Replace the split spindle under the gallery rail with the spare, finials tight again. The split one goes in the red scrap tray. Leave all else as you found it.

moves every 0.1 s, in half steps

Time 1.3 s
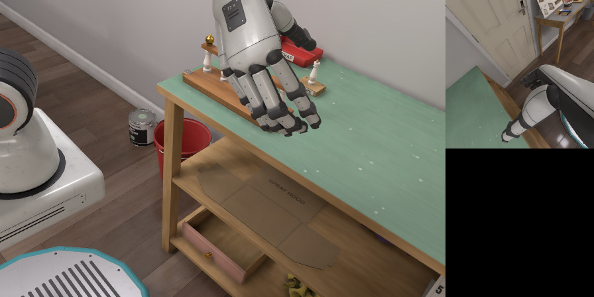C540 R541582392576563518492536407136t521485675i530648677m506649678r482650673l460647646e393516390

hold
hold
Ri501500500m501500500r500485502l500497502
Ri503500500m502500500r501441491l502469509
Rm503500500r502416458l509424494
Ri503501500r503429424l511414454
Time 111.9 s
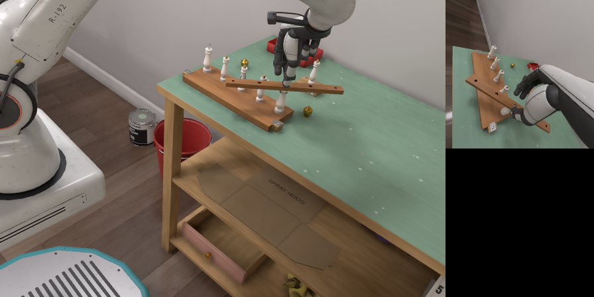C540 R553628483503600504493497600035t521538677i534594678m510595678r486558587l469556579e466535414

R441468551498484498500r500500505l501499505
R423488567496478500500m499499499r500500503
R419502573496474502500r500500503l501500503
R423506567498474502500
R441518549498480504500r500499502
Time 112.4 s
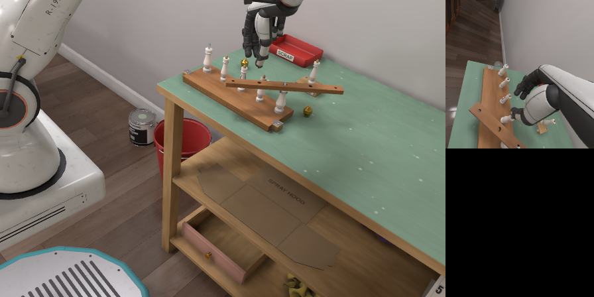C540 R533627500503600501472500596034t522538677i533594678m509594678r486558592l470555584e460532420

R458528535498488506500
R478528520500494506500
R490522506
R496510498
R498504498
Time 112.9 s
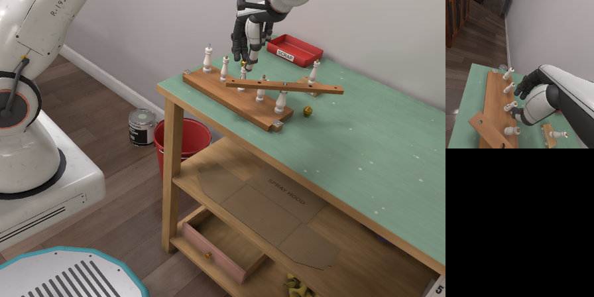C540 R529633504500600500468500595034t522538677i533594678m509594678r486557593l470556584e461535424

R500500498500500500500
hold
hold
R500506500t500503500i500497500m500498500
R500516500t500505500i500495500m500496500
R500520500t500505500i500495500
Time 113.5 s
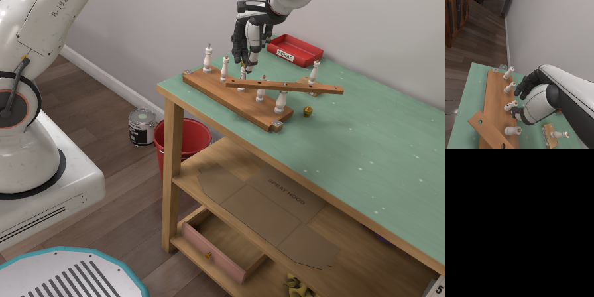C540 R529634504500600500468500595032t522540677i533593678m509593678r486557593l470556584e461535424

R498516500t500505500i500494500m500496500
R498510500t500504500i500494500m500496500
R498510498t500504500i500494500m500496500
R500508498t500504500i500494500m500496500
R500504498t499504500i500494500m500496500
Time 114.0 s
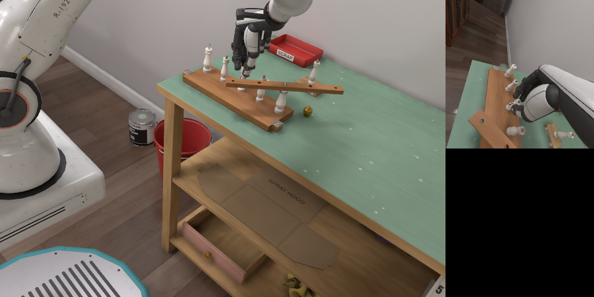C540 R529639504500600500468500595015t522548677i534583678m509586678r486557593l470556584e462536425

Rt499504500i500494500m500496500
Rt500505500i500494500m500496500
Rt500501499i500498499m501500500
Rt501506498i499498499m500498499r500500499l500500499
Rt501510497i499497498m500496498r500500496l501500496
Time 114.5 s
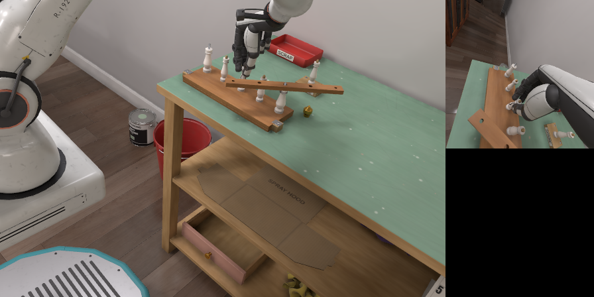C540 R529639504500600500468500595009t521550676i534577678m509583678r486557593l470556584e462536425

Rt501511497
Rt501507498r500500496l501501496
Rt500507498i499496499m500494498r500500496l501501496
Rr500501496
R498496498i499497499r500501496l500501497
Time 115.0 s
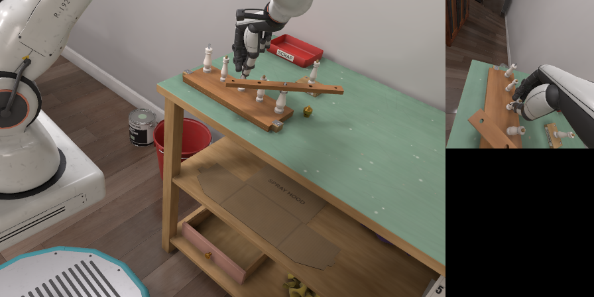C540 R529639504500600500468500595006t522552676i533576678m509583678r486557587l470557578e462536425

R498490498r500501496l500501497
R500484498
R500480500r500501496l500501497
R498476500
R498470500
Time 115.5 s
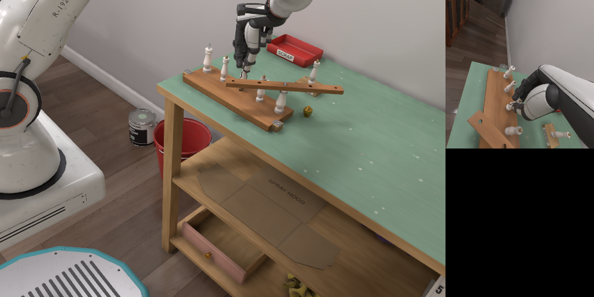C540 R529635504500600500468500595006t522552676i533576678m509583678r486558581l469558574e461535424

R504458506502500496500r499502498l500501499
R510452518502498492500
R523470548500496482500
R541494579498494472500
R549512599496492464500t500509497m499494497r500501500
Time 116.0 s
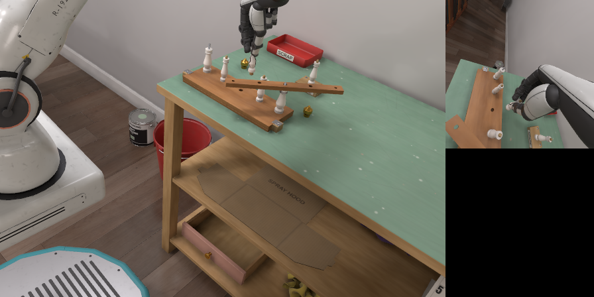C540 R535627515513599500466504594006t522552676i533576678m509583678r486560580l469559573e461537428

R553518607497494456500t500510497m499493497
R553520609499496452500t500511497i499496499
R555520609503496452500m500493497
R556520611505496450500
R558522611509498452500m500492497
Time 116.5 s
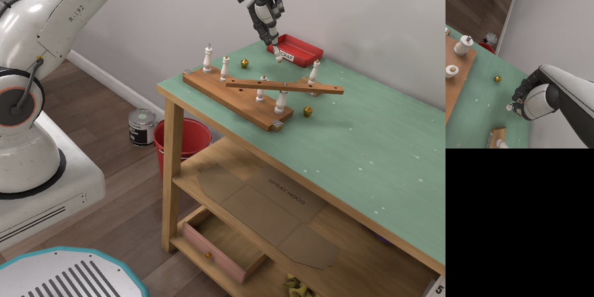C540 R553632544550586499467520592005t522552676i533576678m509583678r486561580l469559573e463550444

R557520609513498452500
R559522609515496454500
R553520601517494458500
R549520589518496464500
R537514565516496472500
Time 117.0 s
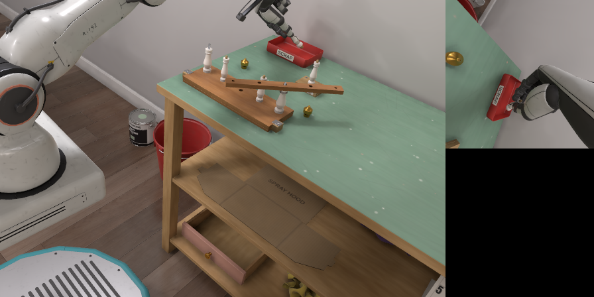C540 R567636570576565507473521594005t522552676i533575678m509583678r486561580l469559573e465572458

R525508544512496482500
R516502528510498490500
R510502516508498494500
R504502506
hold
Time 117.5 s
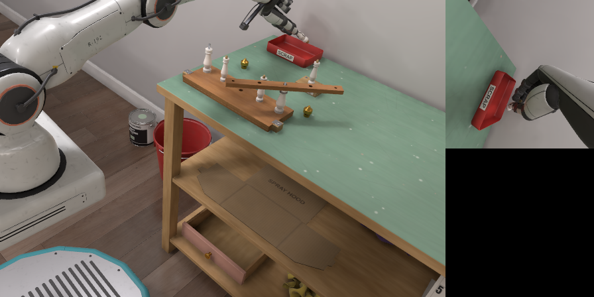C540 R573638580582555513474516595005t522552676i533575678m509583678r486561580l469559573e467582462

hold
hold
hold
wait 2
R500496496i500498499m500491496
hold
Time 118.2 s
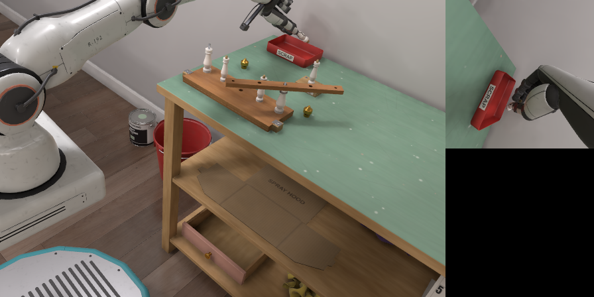C540 R573638580583555513474516595005t522552676i534575678m509583678r486561580l469559573e467582461

hold
R500498498
R500500498
R498510496
R498520496
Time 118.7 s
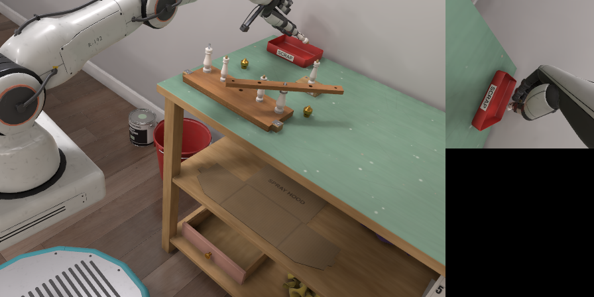C540 R573639580582555513474516595005t522552676i534575678m509583678r486561580l469559573e467583461

R500528498
R500532498500500498500
R498532496
R498526498
R498516498
